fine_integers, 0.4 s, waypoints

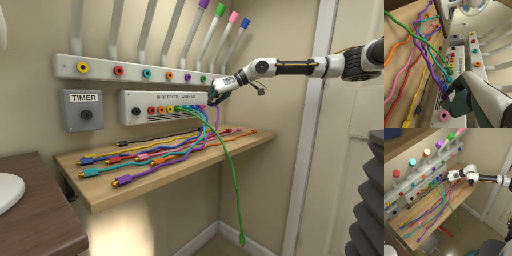R 553 -510 923, 59 -36 -72, 61 79 11, 4, tips 16 33 124, 16 58 125, 7 45 63, -10 43 55, -22 42 51. Base. Camera 328 265 979, 37 -91 -20, -92 -38 3
55274,-50989,92348,8192,22444,-1868,364,1610,3294,12388,1578,5833,12530,675,4482,6250,-1004,4329,5533,-2194,4231,5051,0,0,0

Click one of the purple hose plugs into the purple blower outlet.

57327,-50856,92163,5914,22918,-210,0,1609,5086,11788,1879,3936,11832,675,4578,6104,-1018,4359,5516,-2194,4231,4951,2,-1,1
